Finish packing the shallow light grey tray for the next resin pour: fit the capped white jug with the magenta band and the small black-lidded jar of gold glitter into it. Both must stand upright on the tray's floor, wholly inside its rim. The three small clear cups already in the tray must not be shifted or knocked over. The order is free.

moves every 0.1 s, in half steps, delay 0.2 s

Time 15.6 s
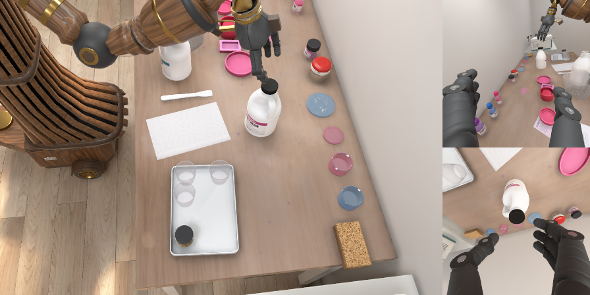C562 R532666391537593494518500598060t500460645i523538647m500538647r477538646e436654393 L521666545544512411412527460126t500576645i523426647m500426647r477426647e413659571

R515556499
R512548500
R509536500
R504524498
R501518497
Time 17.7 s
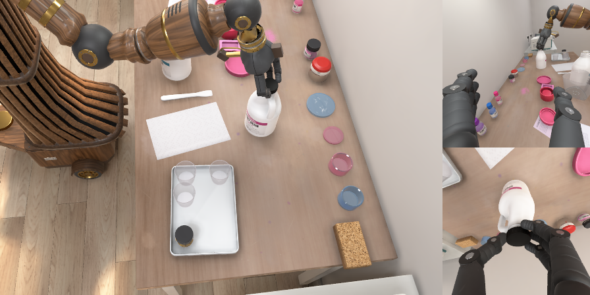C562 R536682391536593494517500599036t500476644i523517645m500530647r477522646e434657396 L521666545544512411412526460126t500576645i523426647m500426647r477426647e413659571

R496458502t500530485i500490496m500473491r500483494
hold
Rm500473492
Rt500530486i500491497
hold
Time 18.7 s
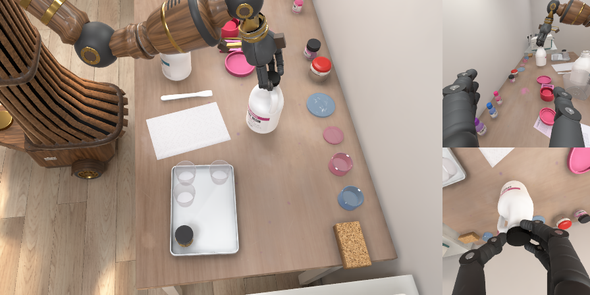C562 R536675391536593493517500599036t500477644i523516645m500530647r477521646e436655395 L521666545544512411412527460126t500576645i523426647m500426647r477426647e413659571

hold
hold
hold
hold
hold
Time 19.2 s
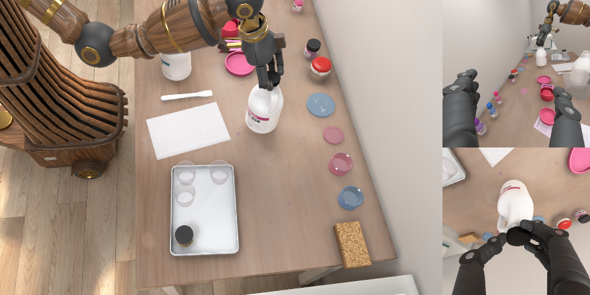C562 R536675391536593493517500599036t500477644i523516645m500530647r477521646e436655395 L521666545544512411412527460126t500576645i523426647m500426647r477426647e413659571

hold
hold
Ri500492497m500472491
hold
R496490497
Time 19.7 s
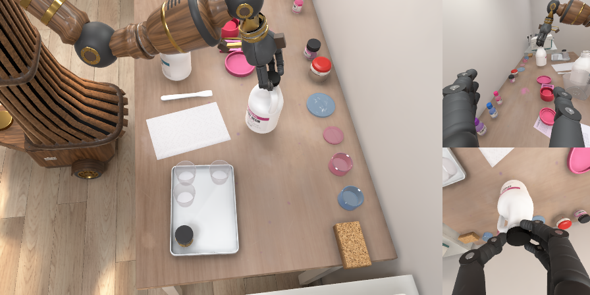C562 R536675391536593493517500599036t500477644i523516645m500530647r477521646e436655395 L521666545544512411412527460126t500576645i523426647m500426647r477426647e413659571

R493486492500502500500
R490476485499506498500
R486464474499508498500
R477454458500510500500
R468448442500514500500
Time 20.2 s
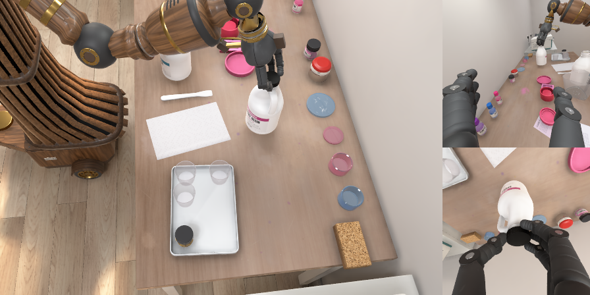C562 R535672388536593492520501598036t500477644i523516645m500530647r477521646e435654392 L521666545544512411412527460126t500576645i523426647m500426647r477426647e413659571

R463450432500516500500
R461454424500516500500
R459464420500518500500
R457474416500518500500i500493498m500472490
R456482415500516500500
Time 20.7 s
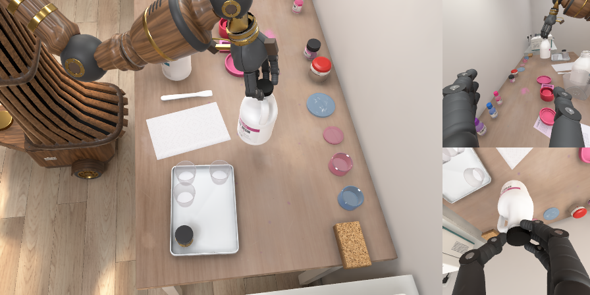C562 R526661370535593487533500594035t500477644i523516645m500530647r477521646e430649376 L521666545544512411412527460126t500576645i523426647m500426647r477426647e413659571

R456490415500516500500
R456494415500516500500
R456494415500516500500
R455492413500516500500
R456492415500516500500
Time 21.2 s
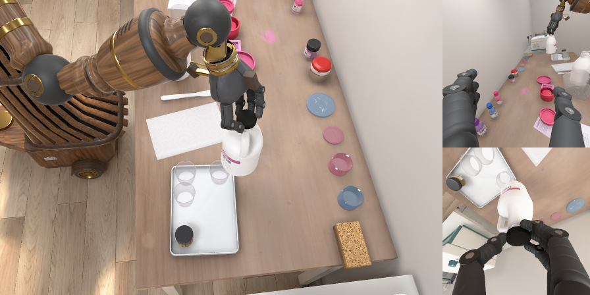C562 R515659347533593482547500588035t500477644i523516645m500530647r477521646e417641357 L521666545544512411412527460126t500576645i523426647m500426647r477426647e413659571

R457496416500516500500
R460500422500516500500
R465510435500514500500
R475526454500510500500
R484538475
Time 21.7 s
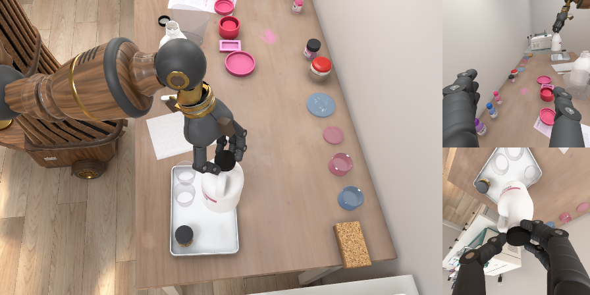C562 R504660324529593478560500580035t500477644i523516645m500530647r477521646e403630343 L521666545544512411412527460126t500576645i523426647m500426647r477426647e413659571

R492546489
R496548497
R498548501
R496540502
R496528502
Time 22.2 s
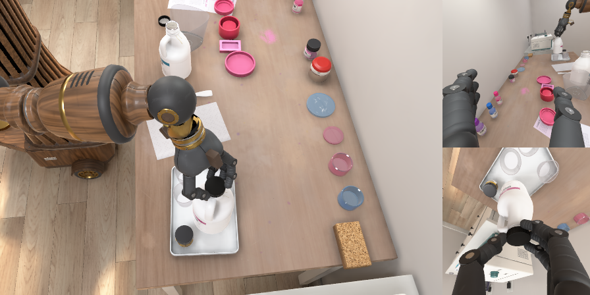C562 R501674318528593477563500578035t500477644i523516645m500530647r477521646e400633343 L521666545544512411412527460126t500576645i523426647m500426647r477426647e413659571

R496518502
R499512503
R498506501
hold
Ri500494498m500471490
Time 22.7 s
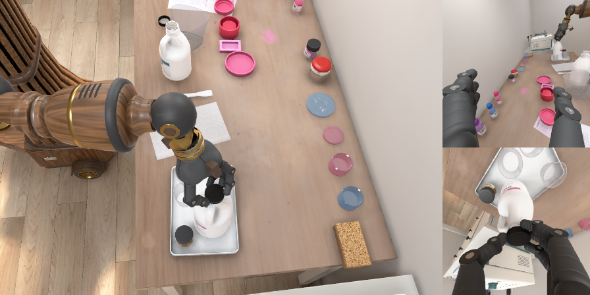C562 R501681318529593477563500578035t500477644i523515645m500529647r477521646e400635344 L521666545544512411412527460126t500576645i523426647m500426647r477426647e413659571

R499502503
hold
R500496500
hold
R500496500
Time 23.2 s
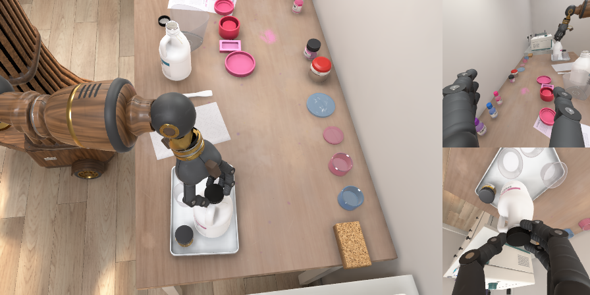C562 R501681318529593477563500578035t500477644i523515645m500529647r477521646e399635344 L521666545544512411412527460126t500576645i523426647m500426647r477426647e413659571

hold
hold
R498494501
hold
hold
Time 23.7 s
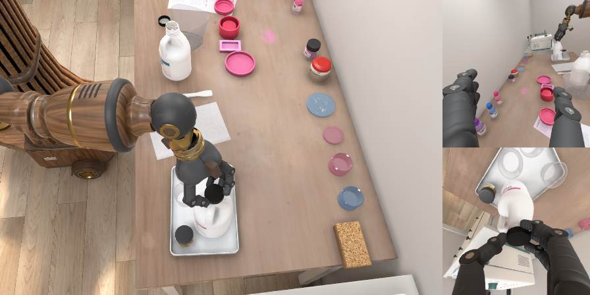C562 R501681318529593477563500578035t500477644i523516645m500529647r477521646e399635344 L521666545544512411412527460126t500576645i523426647m500426647r477426647e413659571

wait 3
Ri500495499m500471489
hold
Rt500528488m500476493
R498498501t500514495i500498499m500486496r500492497
Rt500499500i500500499m500500501r500501500
Rt500499500i500502500m500501500r500502500
Rt500498500i500503500m500503500r500503500
Rt500498499i500504500m500504499r500503500
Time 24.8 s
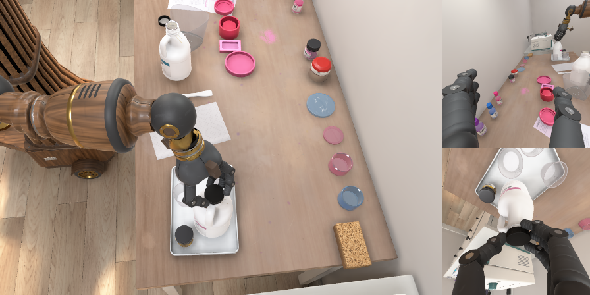C562 R501681318529593477563500578039t500474644i523516645m500531648r477522646e399635344 L521666545544512411412527460126t500576645i523426647m500426647r477426647e413659571

Rt500492500i500516500m500508499r500510500
Rt500487500i500518501m500508500r500513501
Rt500487500m500504500
Rt500493500m500500499
Rt500499500i500503500m500498500r500502500
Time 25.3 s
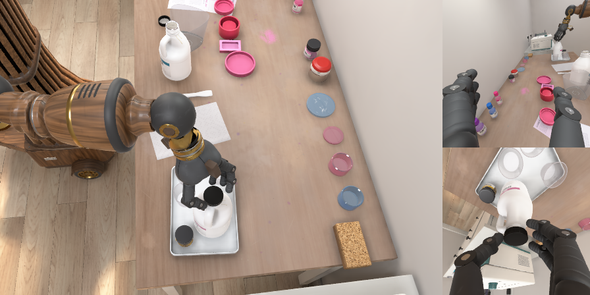C562 R501681318529593477563500578057t500465645i523532646m500539647r477533647e399635344 L521666545544512411412527460126t500576645i523426647m500426647r477426647e413659571

R498496501
R499488503t500500501i500502500m500501500r500502499
R497468504t500495500i500507500m500506500r500506500
R495446503r500506500
R495426503m500504500
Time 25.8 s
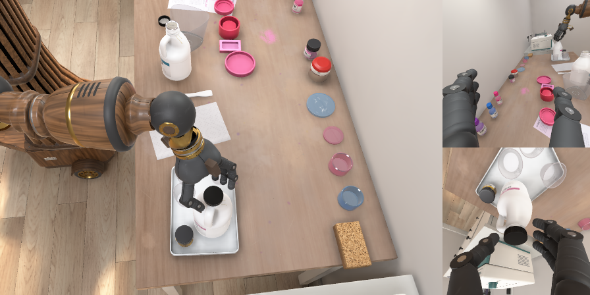C562 R500679319529593477563500578060t500460645i523537646m500538647r477537646e399633343 L521666545544512411412527460126t500576645i523426647m500426647r477426647e413659571

R496414502
R496412502
R498418501
R500436500
R500458500
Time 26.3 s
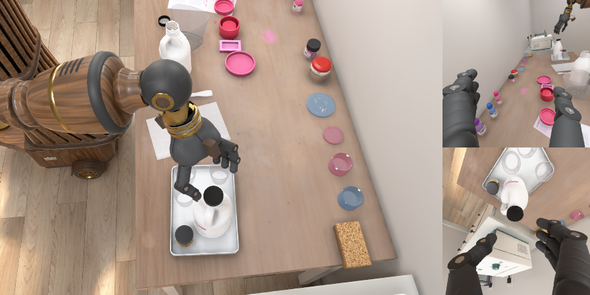C562 R499658319529593477563500578069t500456645i523543646m500543647r477542647e400624339 L521666545544512411412527460126t500576645i523426647m500426647r477426647e413659571

R500478500
hold
hold
hold
hold
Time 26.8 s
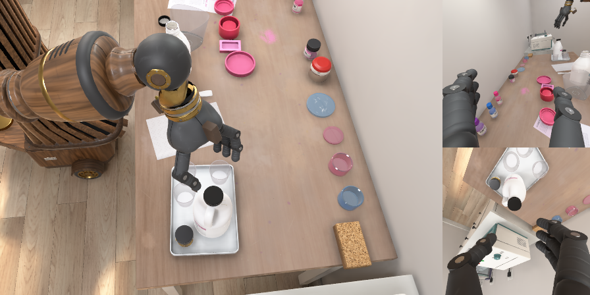C562 R500650319529593477563500578069t500456645i523543646m500543647r477543647e402623340 L521666545544512411412527460126t500576645i523426647m500426647r477426647e413659571

hold
hold
hold
hold
hold
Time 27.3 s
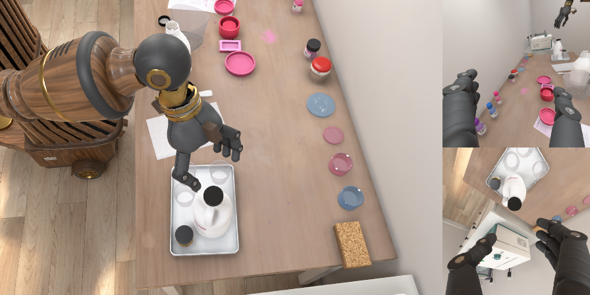C562 R500650319529593477563500578069t500456645i523543646m500543647r477543647e402623340 L521666545544512411412527460126t500576645i523426647m500426647r477426647e413659571

hold
hold
hold
hold
hold
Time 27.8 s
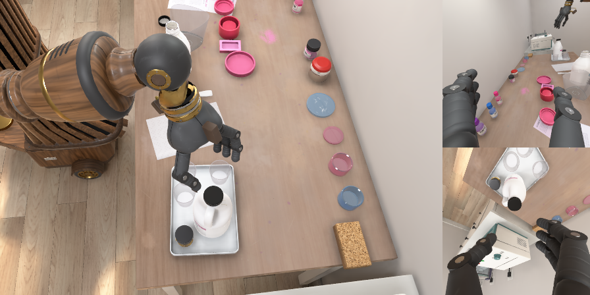C562 R500650319529593477563500578069t500456645i523543646m500543647r477543647e402623340 L521666545544512411412527460126t500576645i523426647m500426647r477426647e413659571

done
